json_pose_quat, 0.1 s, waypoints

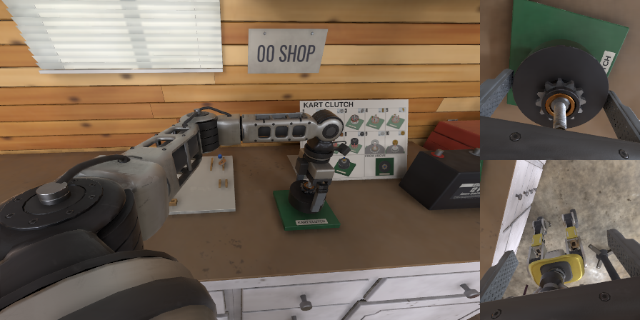R 325 -103 433, 0 0 -100, 0 -100 0, 110. L 502 245 76, -1 0 -100, -59 -81 0, 109. Base. Head 50 33. Camera 97 68 445, 54 64 -54, 77 -64 0
{"right": {"position": [0.325, -0.103, 0.433], "rotation": [0.000, 1.000, 0.000, 0.000], "gripper": 0.110}, "left": {"position": [0.502, 0.245, 0.076], "rotation": [0.001, 0.951, -0.309, -0.003], "gripper": 0.109}, "base": [0.000, 0.000, 0.000], "head": [0.873, 0.575]}

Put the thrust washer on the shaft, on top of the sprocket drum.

{"left": {"position": [0.502, 0.245, 0.075], "rotation": [-0.002, 0.951, -0.309, -0.009], "gripper": 0.106}, "base": [0.000, 0.000, -0.001], "head": [0.865, 0.572]}
